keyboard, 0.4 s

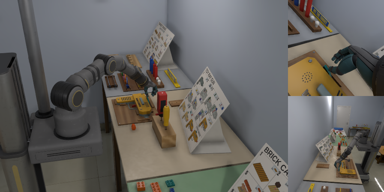R 31 843 1630, -3 99 16, 91 -4 42, 19, tips 13 23 105, 20 55 106, 6 55 105. Base. Camera 901, 0 46 89, 100 1 0

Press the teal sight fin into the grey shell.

> f8
